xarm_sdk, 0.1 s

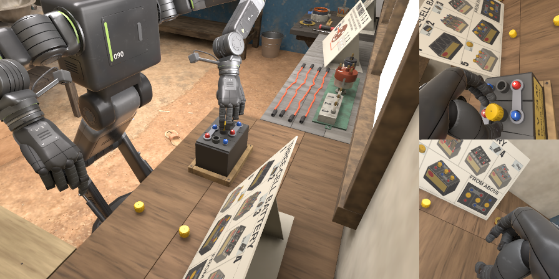R 324 -394 237, 0 0 -100, 100 0 0, 20, tips 15 22 124, 15 72 126, 6 44 74, -10 41 66, -21 39 59. L 376 66 156, 0 1 -100, -63 77 1, 31, tips 15 -24 124, 23 -70 125, 7 -70 125, -10 -41 66, -21 -39 60. Base. Camera 780 -587 671, -46 65 -61, 81 58 2
right.set_servo_cartesian([323.7, -393.6, 237.5, 179.8, -0.1, 89.8])
right.set_gripper_position(180)
right.move_thumb(14.9, 22.3, 124.1)
right.move_index(15.2, 71.6, 125.6)
right.move_middle(6.1, 43.6, 74.0)
right.move_ring(-9.8, 40.5, 66.0)
right.move_little(-21.5, 39.1, 59.3)
left.set_servo_cartesian([376.3, 65.8, 155.6, 179.5, 0.1, -140.8])
left.set_gripper_position(272)
left.move_thumb(15.1, -24.1, 124.3)
left.move_index(23.3, -69.9, 125.0)
left.move_middle(6.8, -69.8, 125.2)
left.move_ring(-9.8, -40.7, 65.8)
left.move_little(-21.4, -39.0, 59.6)
base.move(0.0, 0.0, 0.0)

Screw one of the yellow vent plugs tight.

right.set_servo_cartesian([323.8, -393.8, 237.5, 179.8, -0.1, 89.8])
right.set_gripper_position(178)
right.move_thumb(15.0, 22.3, 124.1)
right.move_index(15.2, 70.8, 125.5)
right.move_middle(6.3, 43.5, 74.1)
right.move_ring(-9.9, 40.5, 66.1)
right.move_little(-21.3, 39.0, 58.8)
left.set_servo_cartesian([376.7, 65.5, 155.3, 179.5, 0.2, -119.7])
left.set_gripper_position(273)
left.move_thumb(15.3, -24.6, 124.3)
left.move_index(23.3, -70.0, 125.0)
left.move_middle(6.8, -69.0, 125.2)
left.move_ring(-9.8, -40.8, 65.4)
left.move_little(-21.3, -38.6, 59.5)
base.move(0.2, 0.0, 0.0)
